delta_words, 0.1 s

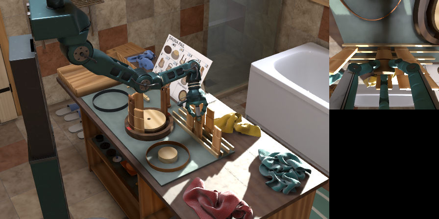R 147 1190 1690, 13 99 8, -6 -8 100, 23, tips 0 -19 152, 18 10 152, -17 10 153. Base. Camera 2184, -1 56 83, 100 1 0

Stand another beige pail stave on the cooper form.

R down 9 tipaway 0 close 8t500504500i496498500m504498499 B500500500
